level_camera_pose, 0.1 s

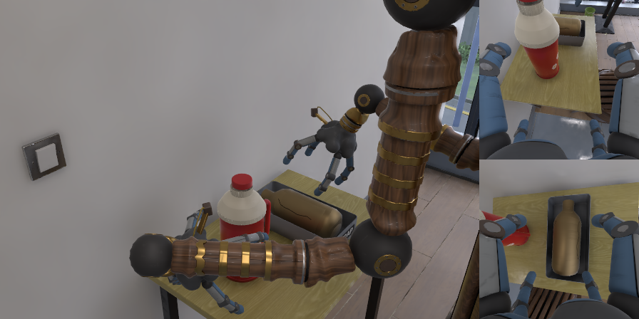R 221 752 1228, -46 88 11, 88 46 9, 167, tips 0 -94 179, 94 0 179, 0 93 179, -94 0 179. L -53 760 838, 40 64 66, 84 -54 1, 195, tips 0 121 172, 120 0 172, 0 -120 172, -121 0 172. Base. Camera 981, 0 50 87, 100 1 0
R555688557454588511588546509167t500500500i500500500m500500500r500500500 L487690460540564566584446501195t500500500i500500500m500500500r500500500 B500500500

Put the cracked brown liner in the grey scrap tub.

done
